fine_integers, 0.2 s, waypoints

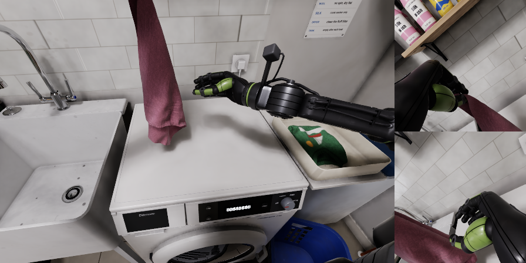R 517 -167 1090, 38 90 -22, 92 -39 -1, 32, tips 14 23 125, 21 70 126, 4 70 125, -13 70 121, -28 73 110. L 521 -53 1325, 50 -17 -85, -80 26 -53, 0, tips 13 -40 125, 21 -51 126, 4 -50 126, -13 -47 122, -28 -49 110. Base. Head -18 42. Camera 102 -28 1318, 71 -23 -67, -31 -95 0
51709,-16710,109032,-16861,-11129,-13486,3173,1443,2338,12464,2119,7042,12556,359,6981,12514,-1277,7038,12143,-2799,7289,10956,52127,-5315,132514,-16123,22219,-6488,0,1326,-4029,12484,2112,-5126,12592,392,-4978,12605,-1252,-4709,12194,-2796,-4897,10953,0,0,0,-3152,7320

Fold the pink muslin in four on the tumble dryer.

51715,-16702,109030,-16861,-11130,-13485,3875,1545,1960,12464,2119,7325,12556,359,7369,12514,-1276,7426,12143,-2798,7576,10956,52131,-5315,132517,-16122,22220,-6487,0,1644,-5816,11840,2058,-4076,12203,453,-4366,12292,-1252,-4702,12195,-2786,-4894,10953,8,-4,1,-3154,7321
